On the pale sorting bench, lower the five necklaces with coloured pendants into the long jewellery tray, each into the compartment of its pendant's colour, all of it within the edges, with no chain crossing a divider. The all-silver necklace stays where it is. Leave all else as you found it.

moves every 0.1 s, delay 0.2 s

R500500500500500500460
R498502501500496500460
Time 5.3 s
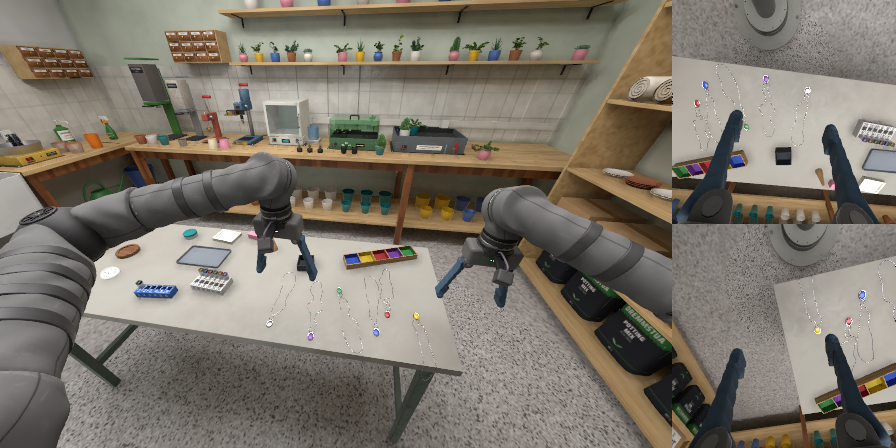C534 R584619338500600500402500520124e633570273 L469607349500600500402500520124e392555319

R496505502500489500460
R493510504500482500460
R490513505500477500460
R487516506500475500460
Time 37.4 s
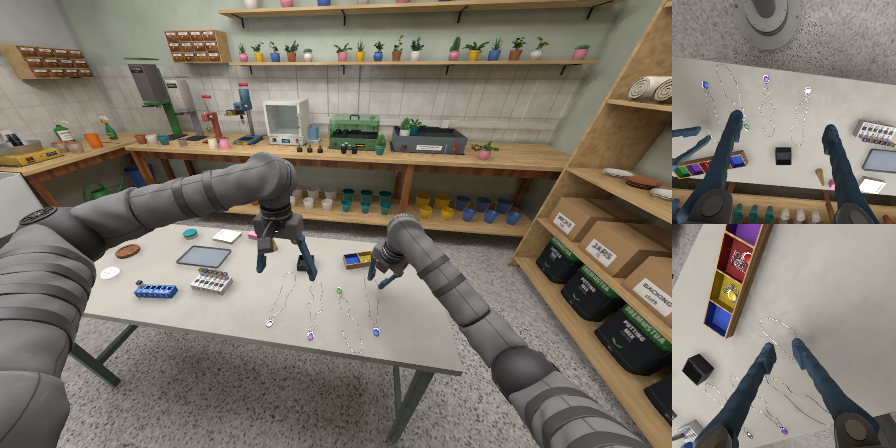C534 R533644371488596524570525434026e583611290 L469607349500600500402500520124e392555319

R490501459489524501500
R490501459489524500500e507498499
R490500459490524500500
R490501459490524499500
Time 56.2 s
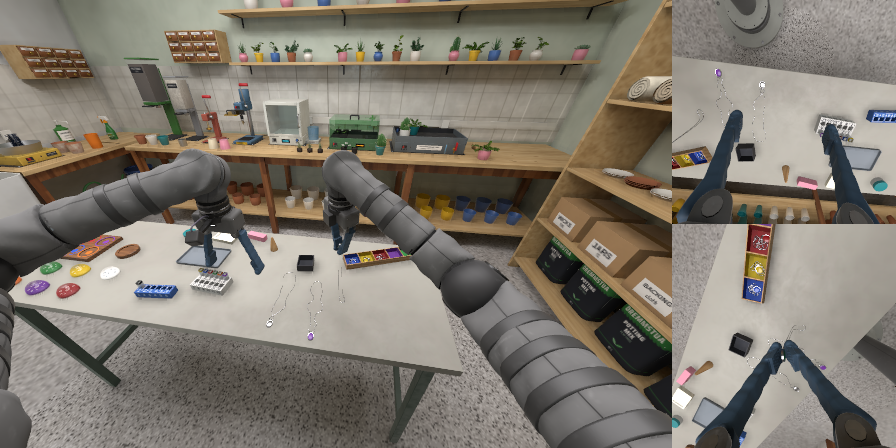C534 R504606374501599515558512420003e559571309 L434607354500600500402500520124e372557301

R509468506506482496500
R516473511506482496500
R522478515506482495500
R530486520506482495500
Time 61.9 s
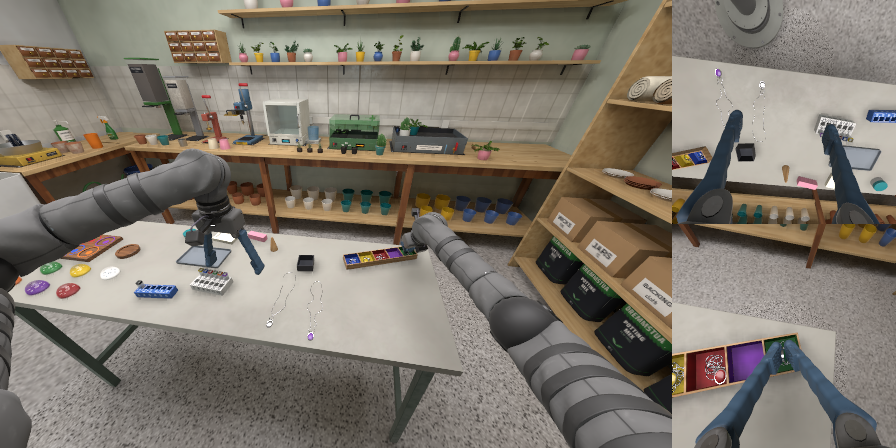C534 R574651422504581558598484515003e580591302 L434607354500600500402500520124e372557301

hold
hold
hold
hold
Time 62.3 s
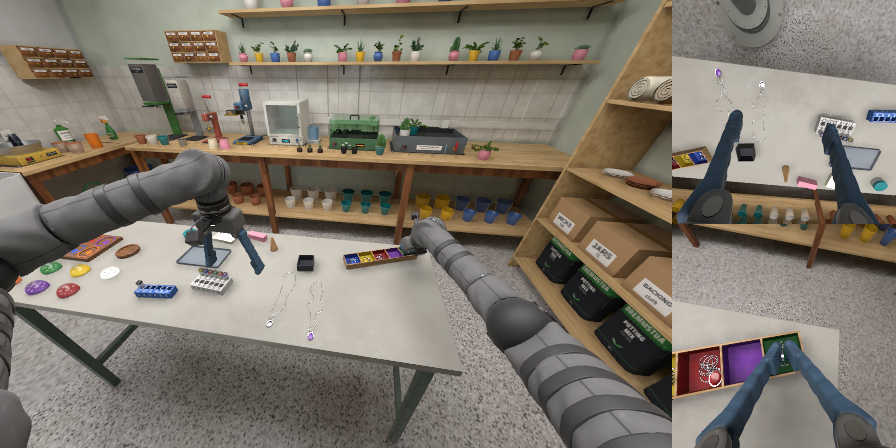C534 R574653423504581559598484515003e579591302 L434607354500600500402500520124e372557301

R500501500500500500510
R500501500500500500508
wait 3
R500502500
hold
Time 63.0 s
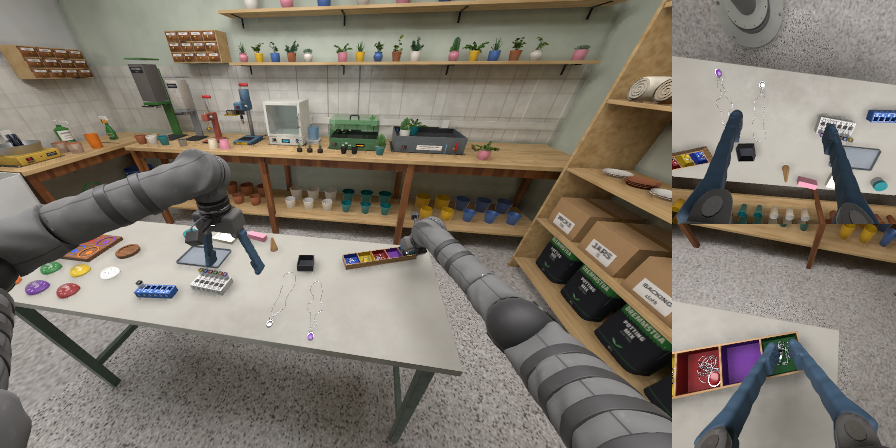C534 R574653423504581559598484515014e579591302 L434607355500600500402500520124e372557301

hold
hold
hold
R500495500
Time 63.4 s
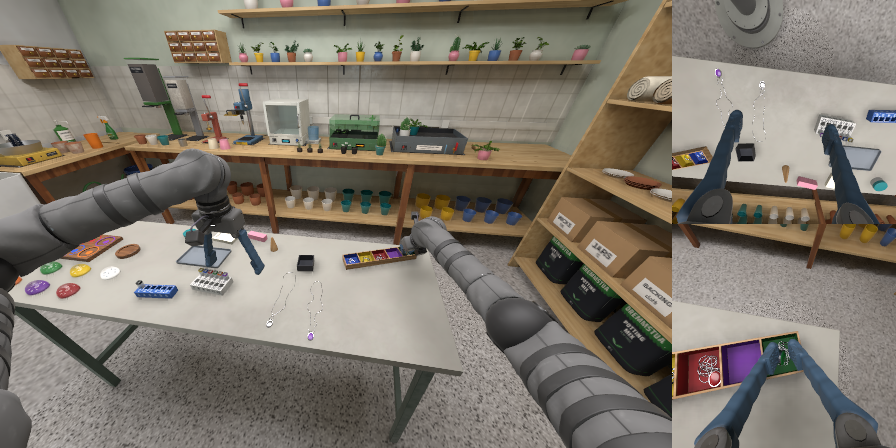C534 R574653423504581559598484515014e579591302 L434607354500600500402500520124e372557301

R500487500
R501475500
R499467499500501500512
R492473492498505504500
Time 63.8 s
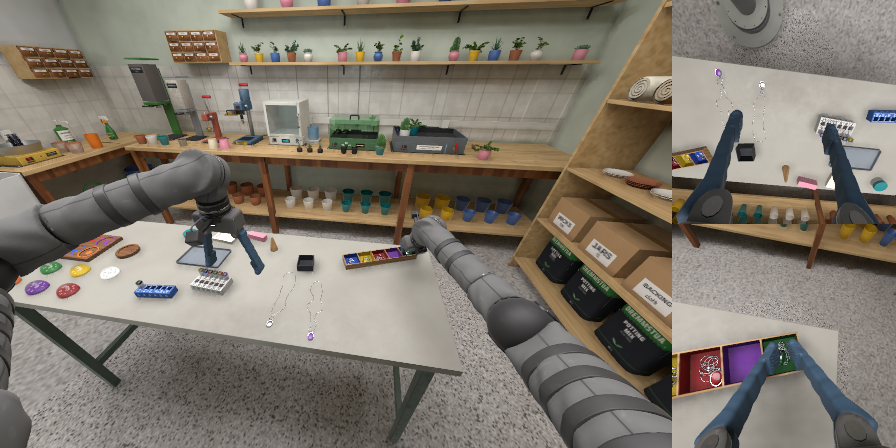C534 R574650423504581559598484515014e581591302 L434607354500600500402500520124e372557301

R482485482496511508500
R469496471494516511500
R460501463493519513500e504520490
R455503458492521513500e500521490
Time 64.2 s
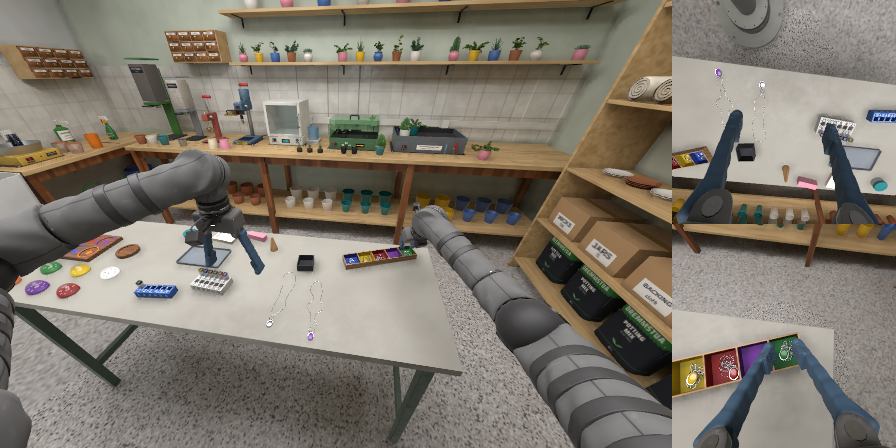C534 R569643418504583556599491506026e584592300 L434607354500600500402500520124e372557301

R453503455492522513500
R451503454491522513500
R451501454491522513500
R451500455491523512500
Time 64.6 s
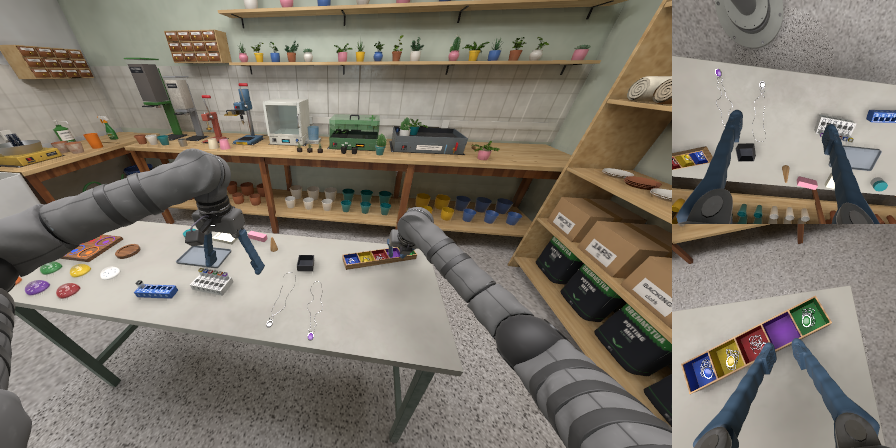C534 R554644405504587548598505483026e583599297 L434607354500600500402500520124e372557301

R451501455491523512500
R450501455491524511500
R451501455491524510500
R450501454491524510500
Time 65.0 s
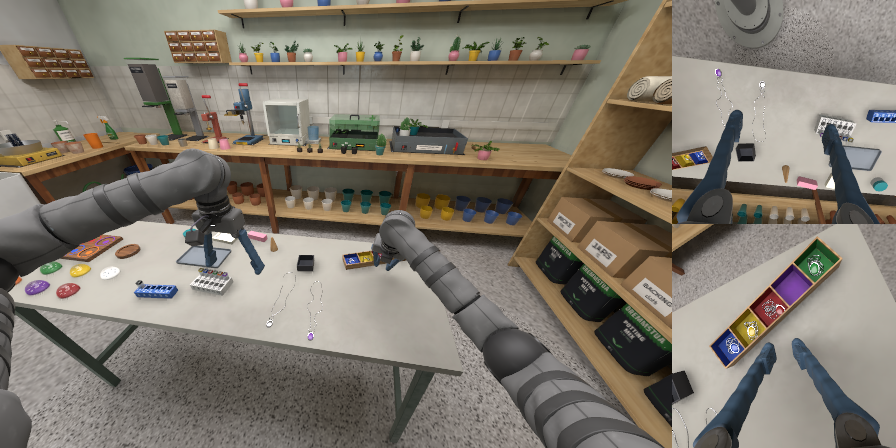C534 R539644391503592540590515458026e578606295 L434607354500600500402500520124e372557301

R451500454491524509500
R451500455491524509500
R450501455491524508500
R450501455491525507500
